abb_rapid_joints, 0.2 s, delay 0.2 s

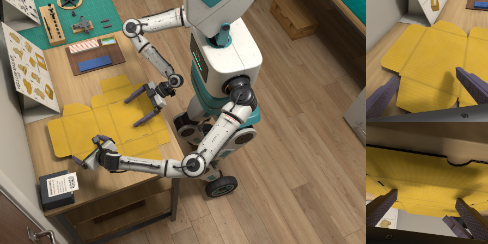R joints 78 14 -120 126 10 -99 120, 436 -29 19, 84 7 -55, -8 100 0, 128. L joints 66 35 -71 64 109 -48 132, 661 111 44, 36 -68 -64, -86 -50 6, 125. Torso joints 314. Base. Camera 552 903 1424, -20 -49 -85, -95 30 5
T_ROB_R: MoveAbsJ [78.3,13.9,-120.4,125.8,9.7,-99.4,119.9], vmax, fine, tool0;
T_ROB_R: g_MoveTo 127.7;
T_ROB_L: MoveAbsJ [66.4,35.2,-71.5,64.2,108.5,-47.7,132.2], vmax, fine, tool0;
T_ROB_L: g_MoveTo 125.3;
Set_torso [313.7];
Set_base [0.0,0.0,0.0];

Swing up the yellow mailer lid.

T_ROB_R: MoveAbsJ [77.8,14.4,-120.6,125.1,10.9,-97.5,119.7], vmax, fine, tool0;
T_ROB_L: MoveAbsJ [72.5,41.2,-73.3,76.2,107.1,-50.0,143.4], vmax, fine, tool0;
T_ROB_L: g_MoveTo 124.0;
Set_base [-0.1,0.0,0.0];
